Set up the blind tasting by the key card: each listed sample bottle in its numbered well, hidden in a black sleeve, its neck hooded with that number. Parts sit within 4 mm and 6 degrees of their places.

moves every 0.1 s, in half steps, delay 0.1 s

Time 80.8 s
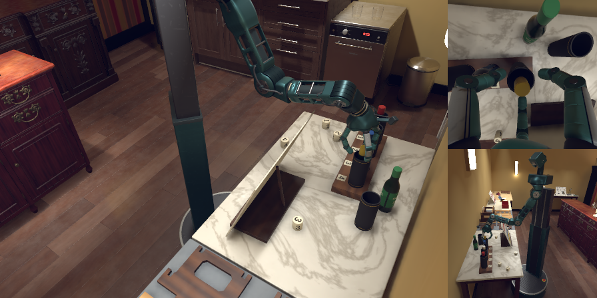C540 R605691467515597480411504456067t500458652i536521652m464521652e532648514

R481458422498516499500t500498500i502501500m498501500
R480482406495516497500t500497500i503502500m497502500
R485510400493518496500t500496500i504502500m496502500
R490534403490520495500
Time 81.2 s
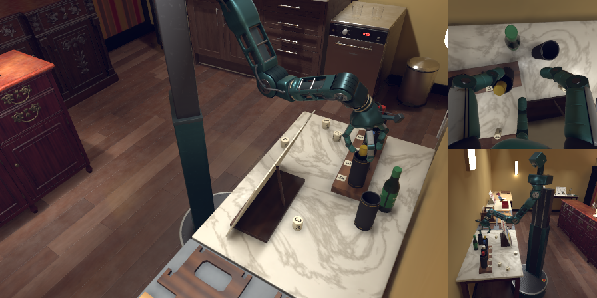C540 R601682452514596477406505465073t500455652i539522652m461522652e533644506

R494554412489522493500
R500562425491522492500
R502562443494518493500
R503554460494514495500
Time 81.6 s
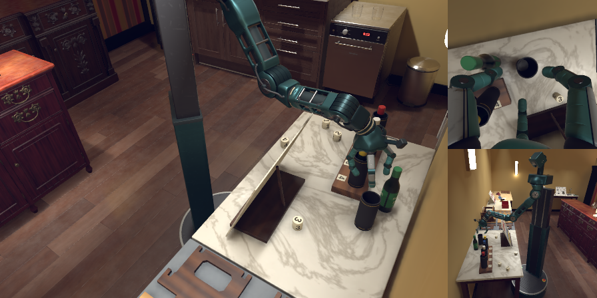C540 R600691433513594470402507480079t500452652i541524652m458524652e534639499

R499536477497510497500
R500520492498506499500
hold
hold
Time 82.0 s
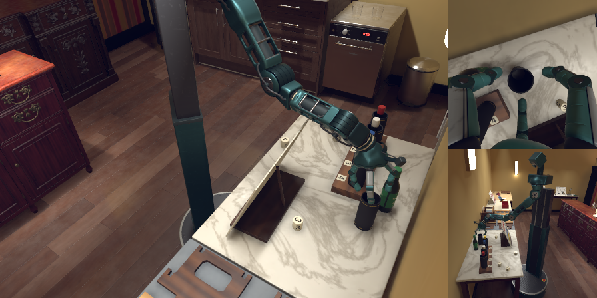C540 R600699427513593467401509487079t500452652i541524652m458524652e535637496

hold
hold
R501514502
R501528502t500503500i498499500m502499500
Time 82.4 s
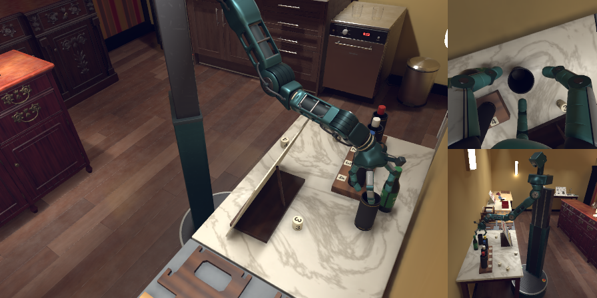C540 R600700428513593466401509487079t500452652i541524652m458524652e535637496

R501536502t500502500
R500536500t500505499i493496499m507496499
R500532500t500503500i497498500m503498500
R500524500t500503500i496498500m504498500
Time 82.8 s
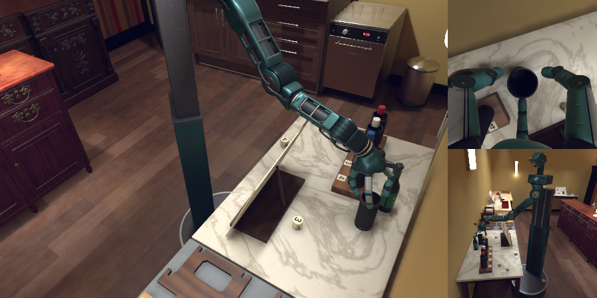C540 R600706428513593466401509487074t500455652i539523652m461523652e536635495

Rt500500501i501500501m500500501
hold
R500500500
Rt500503500i497499500m503499500
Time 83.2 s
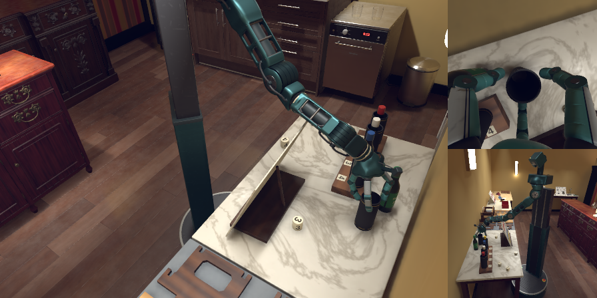C540 R600709428513593466401509487070t500457652i537521653m463521653e537634494

Rt500505500i495497500m505497500
Rt500505500
Rt500505500i495497500m505497500
Rt500505500i495497500m505497500
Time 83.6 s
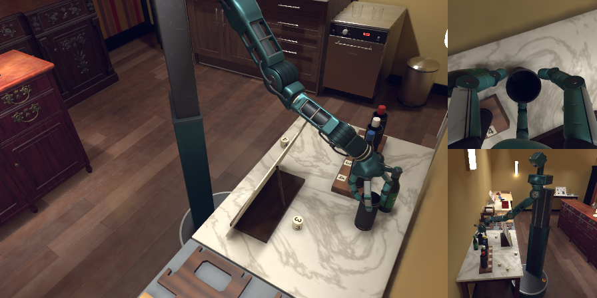C540 R600709428513593466401509487062t500461653i534519653m467519653e537634494

Rt500505500i495497500m505497500
Rt500501500i499499500m501499500
Rt500504499i495497498m505497498
Rt500507498i490494497m510494497
Rt500510497i487493495m513493495
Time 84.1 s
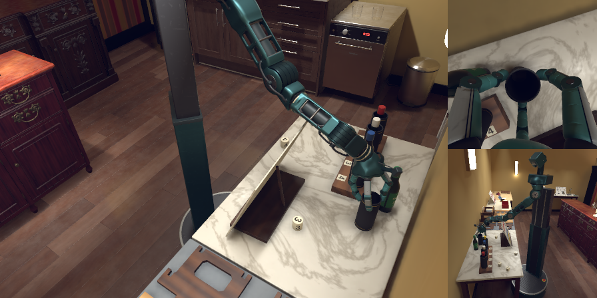C540 R600709428513593466401509487055t500464653i531518653m469518653e537634494

Rt500509497i488493496m512493496
hold
hold
R500488500
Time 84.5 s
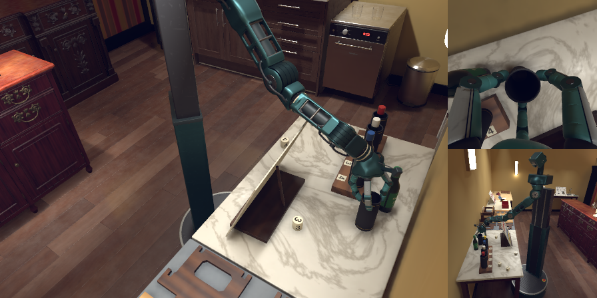C540 R600709428513593466401509487053t500465652i530517652m470517652e537634494

R501474502
R504450505502498499500
R505430509
R508410512502496501500
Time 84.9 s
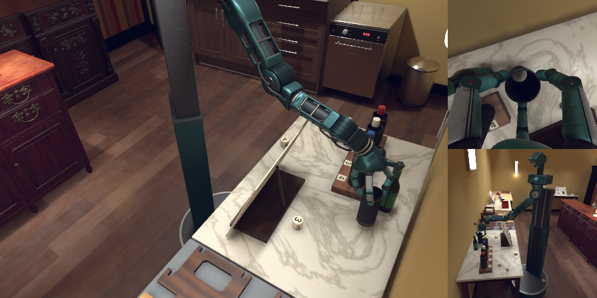C540 R601702428513593467401509486053t500465652i530517652m470517652e536636496

R512402519503496503500
R516394525502494501500
R517396530502494501500
R518398540502494501500
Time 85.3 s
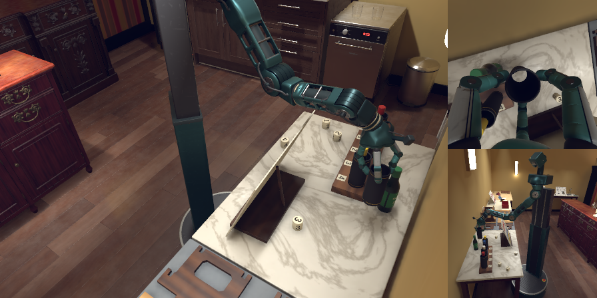C540 R603681433514594469402509483053t500465652i530517652m470517652e536638498

R519400549502494501500
R521410563500492500500
R522420575500492500500
R525440591500492500500
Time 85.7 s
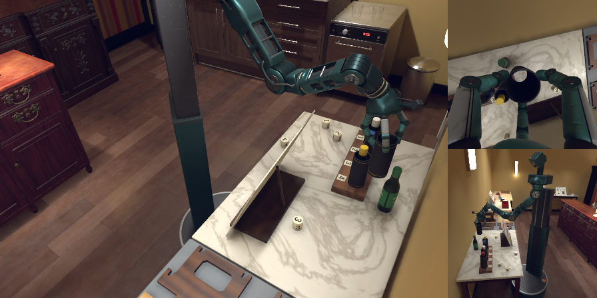C540 R607662444515594470403509478053t500465652i530517652m470517652e539637500

R525456599500490500500
R523472606500490500500
R522482608500490500500
R521494606500490500500
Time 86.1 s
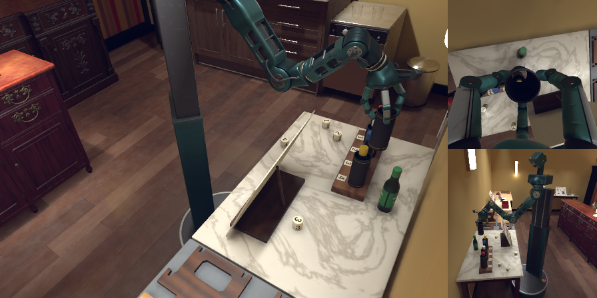C540 R612653465518594470404509472053t500465652i530517652m470517652e543639507

R519502599501490502500
R515508583501490502500
R513510565500492500500
R507510538
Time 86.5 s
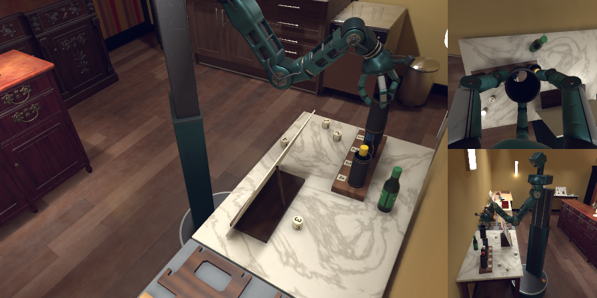C540 R616654484519594471407508465053t500465652i530517652m470517652e544643517

R503508518502498499500
R501504504502498499500
R500502500
hold
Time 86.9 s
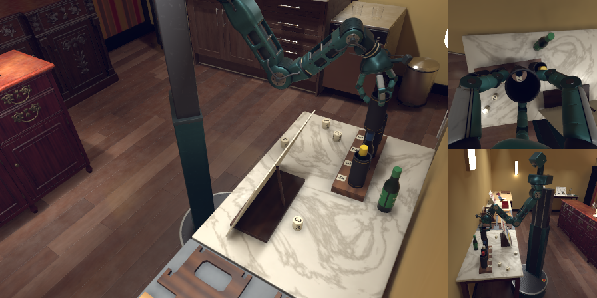C540 R617655488520594472407509464053t500465652i530517652m470517652e543644520

hold
R498530501
R496562499499500498500
R496574499
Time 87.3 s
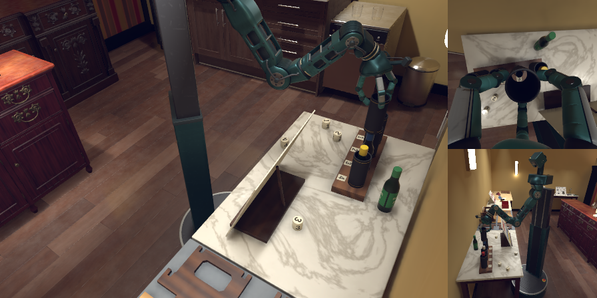C540 R617660488520594472407509464053t500465652i530517652m470517652e542645520

R498564499
R500554500
R500550500
R500550500
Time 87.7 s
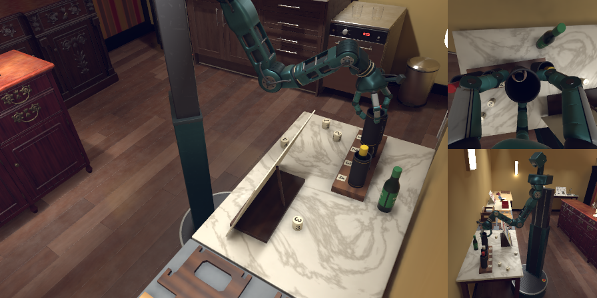C540 R616673487520594472407509464053t500465652i530517652m470517652e536649523

R500550500
R500558500
R500564500
R498568501
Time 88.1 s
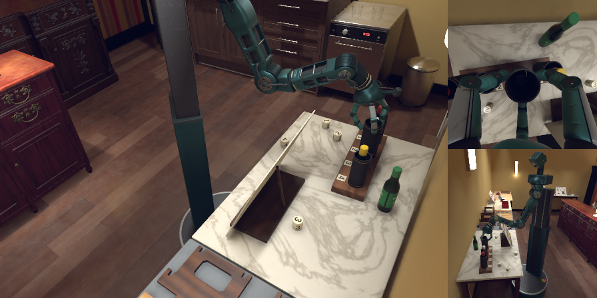C540 R616684487520594472407509464053t500465652i530517652m470517652e532650525

R498568501
R500560500
R501550502
R501536502
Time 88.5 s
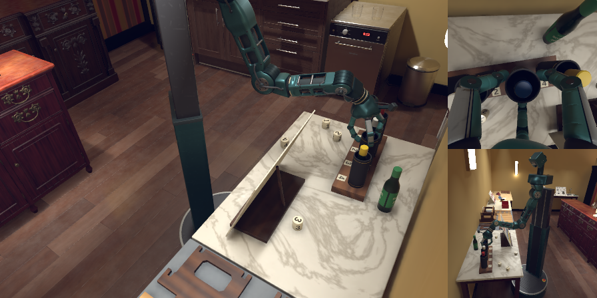C540 R616698487520594472407509464053t500465652i530517652m470517652e530652526

R498524501
R500510500
R500504500
hold
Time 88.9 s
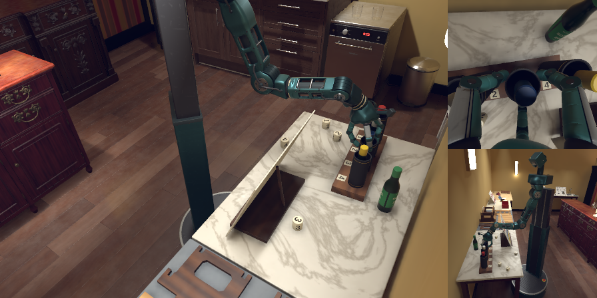C540 R616702487521594472407509464053t500465652i530517652m470517652e529652526

hold
R500500500t500504499i494496498m506497498
R500498500t500501500i499500500m501500500
R500496500t500499500i501500500m499500500
R500494500t500498500i501501500m499501500
R500484500t500498500i502501500m498501500
R500470500t500497500i502501500m498501500
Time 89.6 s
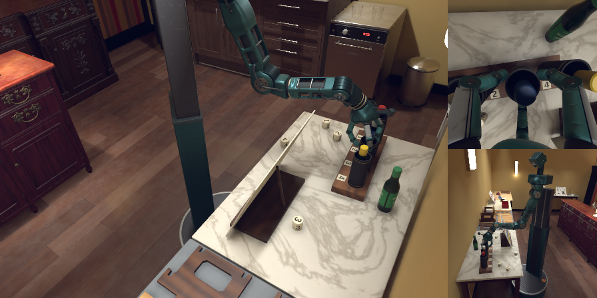C540 R616702487520594472407509464057t500463652i532518653m469518653e529652526

R499448502500494500500t500493500i506504500m493504500
R496432507500486500500t500494500
R493424525500478500500
R487430548500472500500m498501500
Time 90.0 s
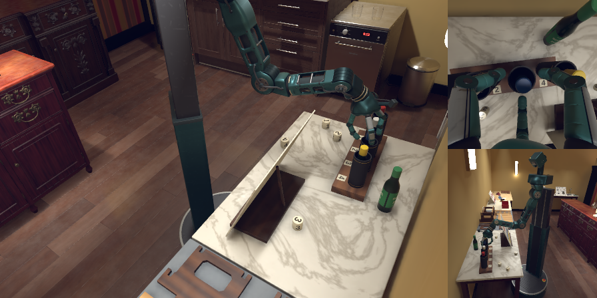C540 R616692488522594473409510459068t500457652i536521653m464521653e530652526

R481450575501468502500
R476470593501466502500t500501500i499499500m501499500
R475490604501464502500t500504499i494497499m506497499
R473506606501464502500t500502500i498499500m502499500
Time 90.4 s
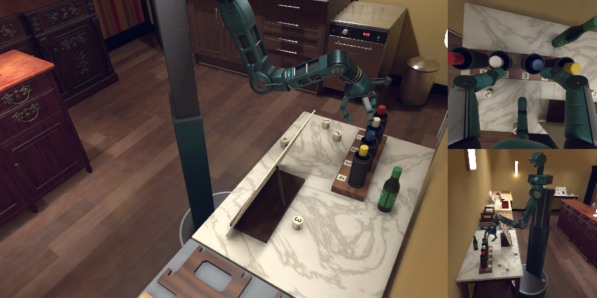C540 R613680502527594478420509441072t500456652i538522652m462522653e527653529

R475522604501464502500t500502500i498499500m503499500
R477534599501464502500t500505500i494497499m506496499
R481548596502462501500t500504500i496498500m504498500
R483558591502462501500t500504500i496498500m503498500
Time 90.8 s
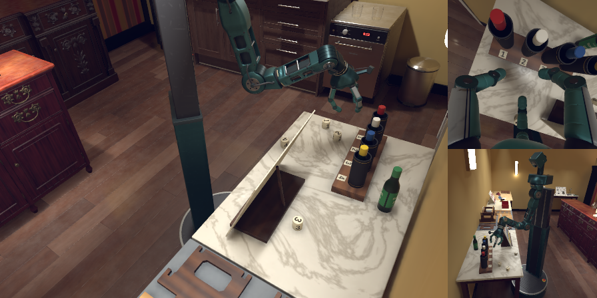C540 R608684524531594485438508422063t500459652i534520652m466520652e520656535

R483566584502462501500t500501500m501499500
R485572582502462501500t500505499i494497499m506497499
R488574577501464502500t500500501i499500500m501500500
R487576575501464502500t500503499i496498499m504498499
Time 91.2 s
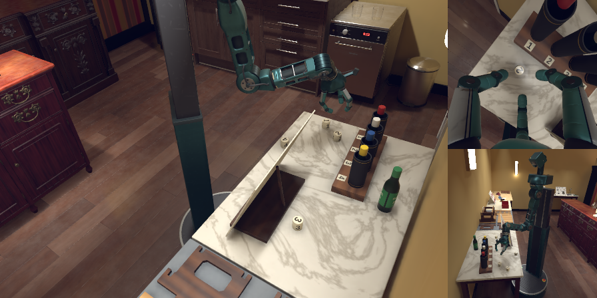C540 R604697542533594495462508408054t500463652i530517652m470517652e515657538

R488574570502464499500t500500501i502501501m498501501
R488572566502466499500i502501501m498501501
R491562553500472500500
R493550540500478500500
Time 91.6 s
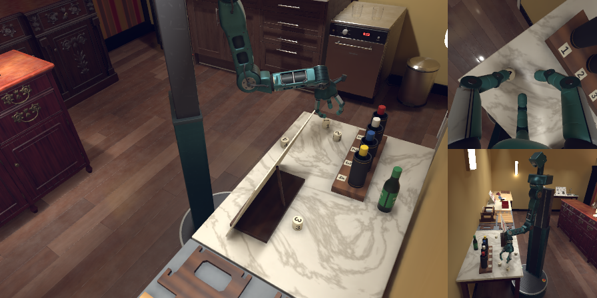C540 R602713558533594503486508401052t500465652i529517652m471517652e515657540

R496532522502486499500
R499516511
hold
hold
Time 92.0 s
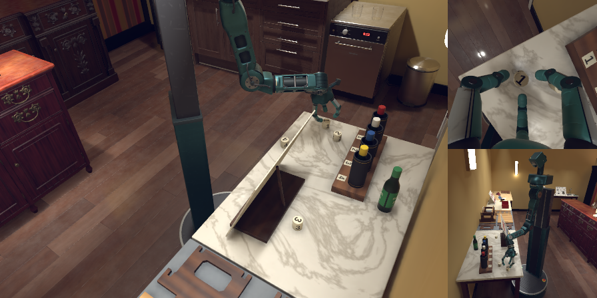C540 R601721563532594507497508400053t500465653i530517653m470517653e517656541

hold
R499512498
R499526498500498500500t500503500i498499500m503499500
R502536499t500504499i496498499m504498499
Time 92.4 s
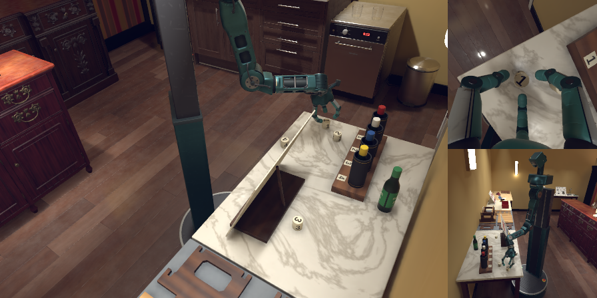C540 R601723563532594507497509400053t500465653i530517653m470517653e517656541

R502536499500500500500t500503500i498499500m502499500
R500532500t500503499i496498499m503498499
R500526500t500500501i500500501m500500501
R498514501t500499500
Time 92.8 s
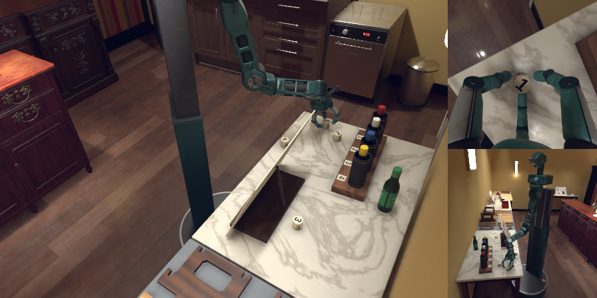C540 R601730563532594507498508400045t500469652i527515652m473516652e519656541

Ri501501500m499500500
hold
R500500500t500503500i497498500m503498500
Rt500505500i496498500m504498500
hold
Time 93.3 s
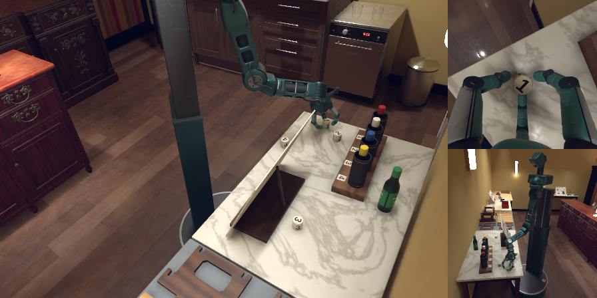C540 R601731563532594507498509400045t500469652i526515653m474515653e520656541

Rt500505500i495497500m505497500
Rt500505500
Rt500505500i496497500m504498500
Rt500505500i495497500m505497500
